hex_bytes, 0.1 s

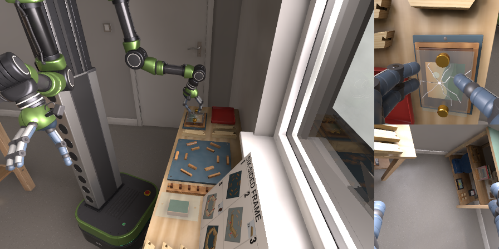R -357 360 397, 28 68 -68, -24 -63 -74, 126, tips 0 -75 146, 12 74 147, -12 74 147. L 45 603 1125, 20 98 -1, -95 20 25, 42, tips 0 30 146, 12 -29 146, -12 -29 146. Base. Camera 722, 0 53 85, 100 0 0

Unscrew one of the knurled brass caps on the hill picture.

80080080080080080000080080080080080080080080080080980786E79082F7FCAA9800800800800800800800800800800800800
